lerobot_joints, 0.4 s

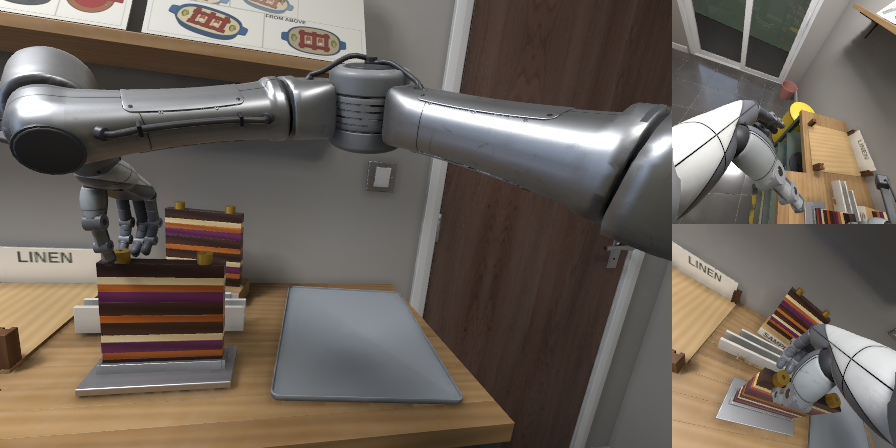R joints 101 28 -89 83 73 -96 120, 741 -26 214, -1 0 -100, 70 -72 0, 30, tips 15 28 133, 25 74 135, 7 74 135, -11 72 131. L joints 93 82 -59 125 -108 88 -22, 575 229 371, 64 -49 -59, -36 -87 33, 104, tips 9 10 133, 25 -112 135, 7 -113 135, -11 -113 131. Torso joints 718. Base. Camera 195 89 386, 66 -72 -21, -72 -69 9
{"right_j1.pos": 100.6, "right_j2.pos": 28.1, "right_j3.pos": -89.1, "right_j4.pos": 83.0, "right_j5.pos": 73.0, "right_j6.pos": -96.2, "right_j7.pos": 119.9, "right_grip.pos": 29, "right_thumb_x.pos": 14.9, "right_thumb_y.pos": 27.7, "right_thumb_z.pos": 133.4, "right_index_x.pos": 25.1, "right_index_y.pos": 73.5, "right_index_z.pos": 134.7, "right_middle_x.pos": 6.5, "right_middle_y.pos": 74.1, "right_middle_z.pos": 135.1, "right_ring_x.pos": -11.4, "right_ring_y.pos": 72.0, "right_ring_z.pos": 131.5, "left_j1.pos": 92.5, "left_j2.pos": 82.1, "left_j3.pos": -59.0, "left_j4.pos": 125.0, "left_j5.pos": -108.1, "left_j6.pos": 88.0, "left_j7.pos": -22.3, "left_grip.pos": 100, "left_thumb_x.pos": 8.8, "left_thumb_y.pos": 9.9, "left_thumb_z.pos": 133.1, "left_index_x.pos": 24.9, "left_index_y.pos": -112.5, "left_index_z.pos": 134.8, "left_middle_x.pos": 6.5, "left_middle_y.pos": -112.5, "left_middle_z.pos": 135.3, "left_ring_x.pos": -11.4, "left_ring_y.pos": -113.3, "left_ring_z.pos": 131.3, "t1.pos": 717.6, "forward.pos": 0.0, "left.pos": 0.0, "turn_left.pos": 0.0}

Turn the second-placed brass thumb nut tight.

{"right_j1.pos": 101.2, "right_j2.pos": 29.1, "right_j3.pos": -88.6, "right_j4.pos": 84.1, "right_j5.pos": 72.9, "right_j6.pos": -95.9, "right_j7.pos": 118.0, "right_grip.pos": 32, "right_thumb_x.pos": 14.7, "right_thumb_y.pos": 25.1, "right_thumb_z.pos": 133.9, "right_index_x.pos": 25.1, "right_index_y.pos": 76.5, "right_index_z.pos": 135.0, "right_middle_x.pos": 6.6, "right_middle_y.pos": 76.3, "right_middle_z.pos": 135.4, "right_ring_x.pos": -11.4, "right_ring_y.pos": 76.7, "right_ring_z.pos": 131.5, "left_j1.pos": 92.5, "left_j2.pos": 82.1, "left_j3.pos": -59.0, "left_j4.pos": 125.1, "left_j5.pos": -108.1, "left_j6.pos": 88.1, "left_j7.pos": -22.3, "left_grip.pos": 100, "left_thumb_x.pos": 8.8, "left_thumb_y.pos": 9.9, "left_thumb_z.pos": 133.1, "left_index_x.pos": 24.9, "left_index_y.pos": -112.5, "left_index_z.pos": 134.8, "left_middle_x.pos": 6.5, "left_middle_y.pos": -112.5, "left_middle_z.pos": 135.3, "left_ring_x.pos": -11.4, "left_ring_y.pos": -113.3, "left_ring_z.pos": 131.3, "t1.pos": 717.8, "forward.pos": 0.0, "left.pos": 0.0, "turn_left.pos": 0.0}
